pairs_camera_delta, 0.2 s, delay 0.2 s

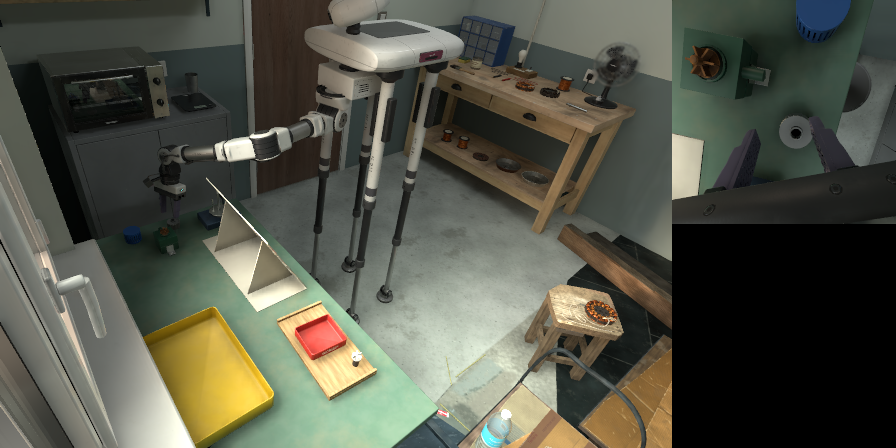R -626 -45 1582, -16 90 41, -88 -32 35, 55. Base. Camera 1039, 9 -80 -59

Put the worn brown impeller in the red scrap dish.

position x=+14 y=+7 z=-74 rotation rx=-22.0 ry=-12.9 rz=+1.6 grip=-3 | base forward=+0 left=+0 turn_left=+0.0
